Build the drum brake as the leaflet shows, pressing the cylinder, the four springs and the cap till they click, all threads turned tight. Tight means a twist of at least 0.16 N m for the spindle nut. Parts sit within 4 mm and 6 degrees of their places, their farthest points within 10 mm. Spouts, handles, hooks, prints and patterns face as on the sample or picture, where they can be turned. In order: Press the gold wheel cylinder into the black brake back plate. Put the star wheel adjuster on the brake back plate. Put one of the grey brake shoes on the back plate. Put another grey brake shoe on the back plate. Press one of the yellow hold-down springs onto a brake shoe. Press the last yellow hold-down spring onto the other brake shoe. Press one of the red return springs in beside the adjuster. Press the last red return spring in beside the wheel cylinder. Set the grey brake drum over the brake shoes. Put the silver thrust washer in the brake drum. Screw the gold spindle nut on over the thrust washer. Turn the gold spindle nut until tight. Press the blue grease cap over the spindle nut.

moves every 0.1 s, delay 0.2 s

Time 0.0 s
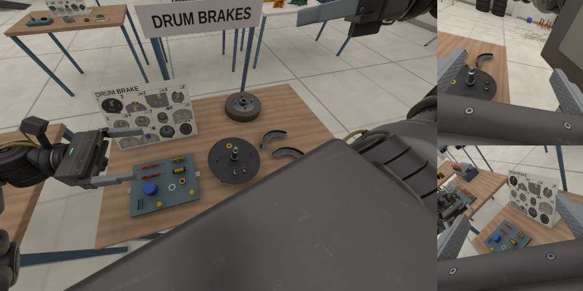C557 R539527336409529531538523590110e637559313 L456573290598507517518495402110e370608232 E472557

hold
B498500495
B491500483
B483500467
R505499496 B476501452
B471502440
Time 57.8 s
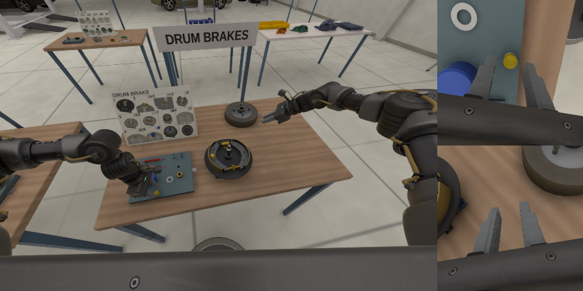C551 R560632396436572527539500592025e615559316 L433658308517599500502500400035e365573293 E499551

L500504500
L500501500
hold
L500500500500499500465
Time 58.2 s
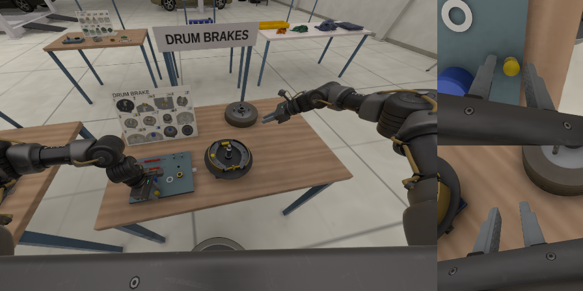C551 R560632396436572527539500592025e615559316 L433662308517599500502500400035e365574293 E499551

hold
hold
hold
hold
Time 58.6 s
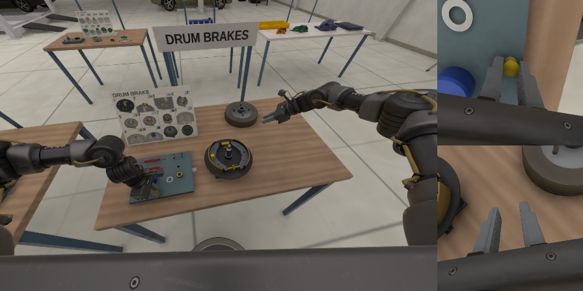C551 R560632396436572527539500592025e615559316 L433662308517599500503500400017e365575293 E499551

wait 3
L503493501
L508486502
L523481506500499500500
L537480510500498500500
L548480513500498500500e542485542
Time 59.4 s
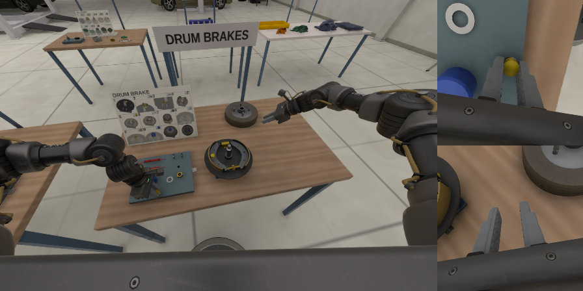C551 R560632396436572527539500592025e615559316 L435659309517599501503500400017e368573297 E499551

L552482515500498500500e549478544
L551484515500498500500
L551484515500498500500
L552485516500497500500e554480530
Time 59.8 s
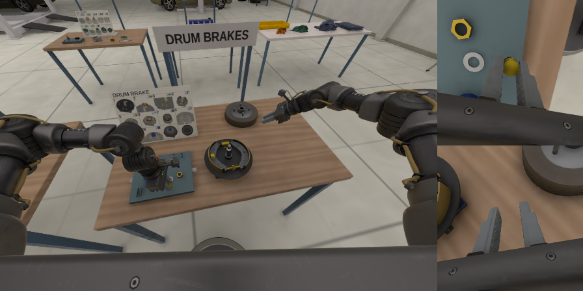C551 R560632396436572527539500592025e615559316 L451652313517599501505500400017e381568309 E499551

L552486516500497500500e555479526
L553486518e554482521
L553487518500498500500
L552488519500497500500
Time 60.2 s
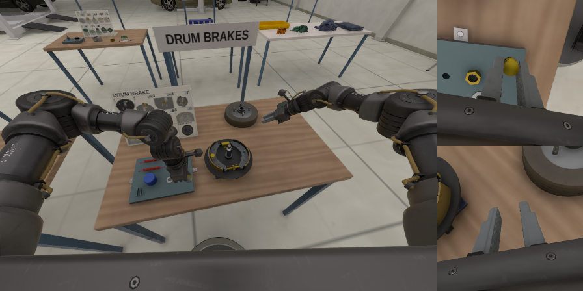C551 R560632396436572527539500592025e615559316 L475645321517599502509500400017e408559324 E499551

L551489519
L551489520501498499500
L551490522501497499500
L550492524
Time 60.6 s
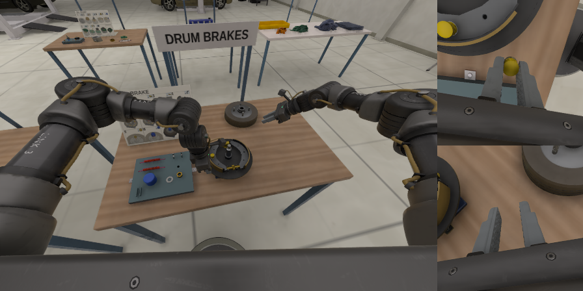C551 R560632396436572527539500592025e615558316 L496640328516599502512500401017e428556327 E499551

L550493525501498500500
L549495528501497500500
L546497530
L540502534500498500500
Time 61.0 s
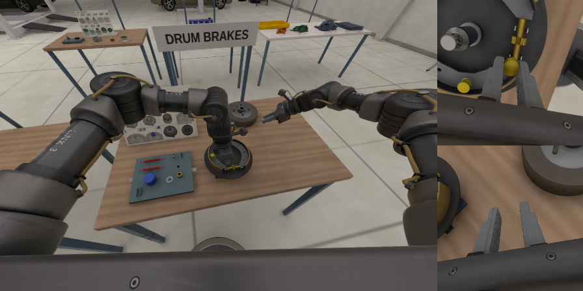C551 R560632396436572527539500592025e615558316 L516637338517599503516500401017e449554327 E499551

L532506537501498500500
L520509532501498499500
L508509524
L500507514501499500500
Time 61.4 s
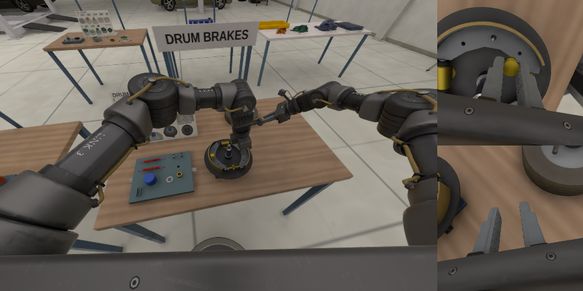C551 R560632396436572527539500592025e615558316 L530638350516599502519499402017e466554323 E499551

hold
hold
hold
hold
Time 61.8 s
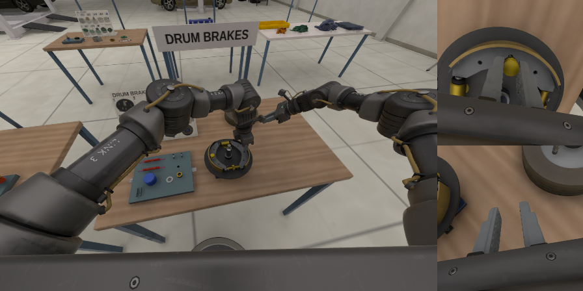C551 R560632396436572527539500592025e615558316 L532640356517599504520500402017e472556320 E499551

L500504499
L499508498
L499510498
L500510499
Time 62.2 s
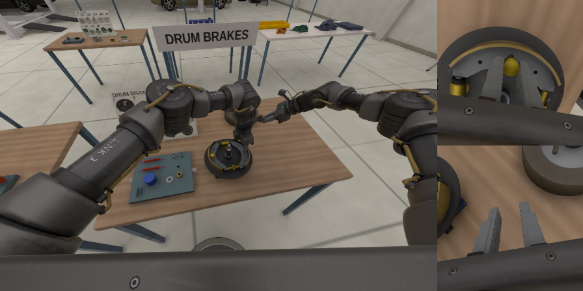C551 R560632396436572527539500592025e615558316 L532641356516599504520500402017e472556320 E499551

L500510500
L500510500
L500509500
L500508500
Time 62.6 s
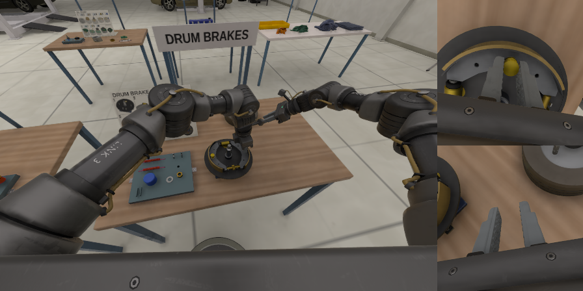C551 R560632396436572527539500592025e615558316 L532646356516599504520500402017e472560320 E499551

hold
L500502500
hold
hold
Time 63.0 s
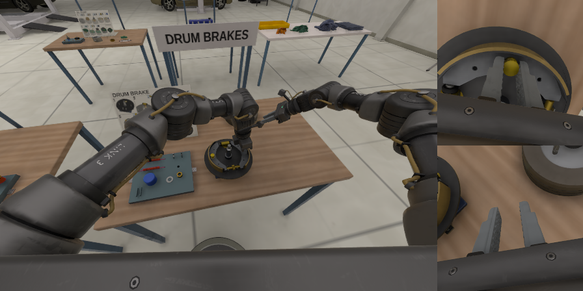C551 R560631396436572527539500592025e615558316 L532648356516599504520501402017e473561320 E499551

L500506500
L500511500
L500515500
L500518500
hold
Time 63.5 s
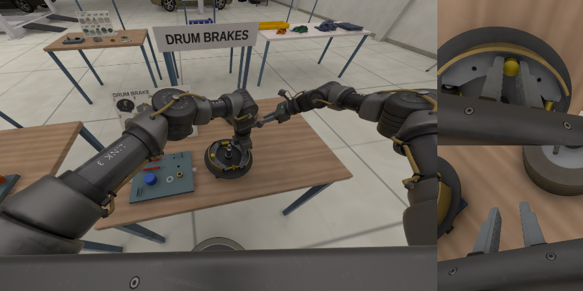C551 R560631397436572528539500592025e616559317 L533648357517598504520500402017e474562321 E499551

hold
L500514500
L500509500499500501500
L500504500
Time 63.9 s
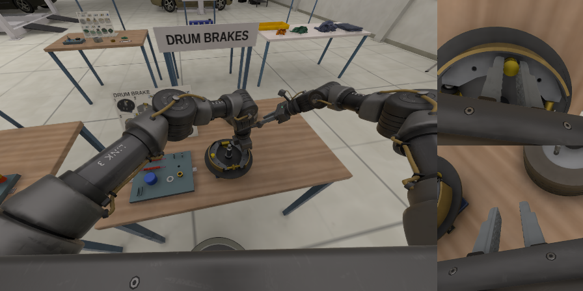C551 R560631397436572528539500592025e616559317 L533648357517598504520501402017e473562321 E499551

L500499500
L500498500
hold
hold
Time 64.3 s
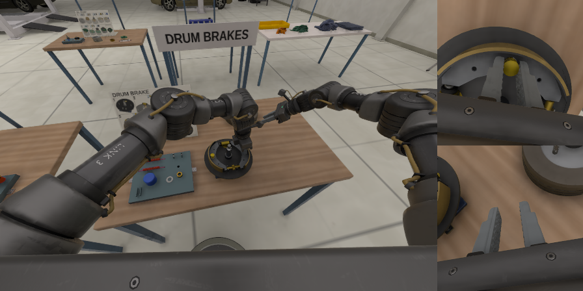C551 R560632396436572527539500592025e615558315 L532648355517599503520500402017e472561320 E499551

L500498500500500500510
hold
hold
hold
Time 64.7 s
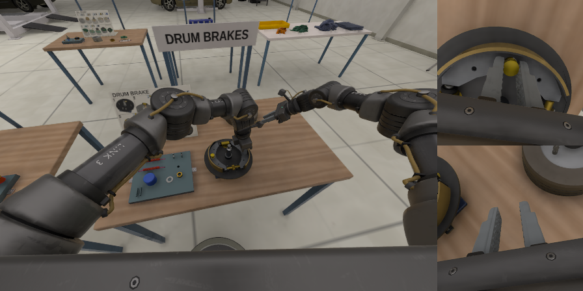C551 R560631396436572527539500592025e615558316 L532648356517598504520500402020e472561320 E499551

hold
hold
L499492500
L499482500
L496469499500500498500
